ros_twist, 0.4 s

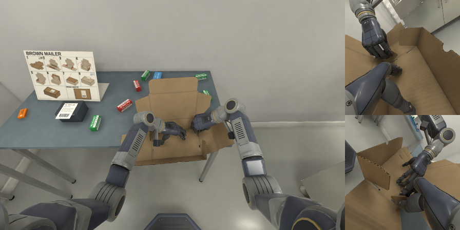R 536 -135 52, 26 3 -96, -12 99 0, 0, tips 15 41 124, 21 54 125, 5 54 125, -12 53 121, -27 52 109. L 501 -2 14, 2 -3 -100, -26 96 -3, 96, tips 15 13 123, 21 -106 124, 3 -109 125, -13 -107 122, -28 -104 102. Base. Head 0 50. Camera 105 1 690, 64 0 -76, 0 -100 0

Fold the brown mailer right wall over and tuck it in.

right_twist: {linear: {x: -0.019, y: -0.002, z: -0.042}, angular: {x: 0.00, y: 0.00, z: 0.00}}
right_gripper: {position: 0.000}
right_thumb: {thumb_x: 0.000, thumb_y: 0.000, thumb_z: 0.000}
right_index: {index_x: 0.000, index_y: 0.000, index_z: 0.000}
right_middle: {middle_x: 0.000, middle_y: 0.000, middle_z: 0.000}
right_ring: {ring_x: 0.000, ring_y: 0.000, ring_z: 0.000}
right_little: {little_x: 0.000, little_y: 0.000, little_z: 0.000}
left_twist: {linear: {x: -0.001, y: 0.000, z: 0.001}, angular: {x: 0.00, y: 0.00, z: 0.00}}
left_gripper: {position: 0.091}
left_thumb: {thumb_x: 0.000, thumb_y: 0.005, thumb_z: -0.003}
left_index: {index_x: 0.000, index_y: 0.000, index_z: 0.000}
left_middle: {middle_x: 0.003, middle_y: 0.009, middle_z: 0.000}
left_ring: {ring_x: 0.000, ring_y: 0.000, ring_z: 0.000}
left_little: {little_x: 0.000, little_y: 0.000, little_z: 0.000}
cmd_vel: {linear: {x: 0.000, y: 0.000}, angular: {z: 0.000}}
head: {pan: 0.00, tilt: 0.00}
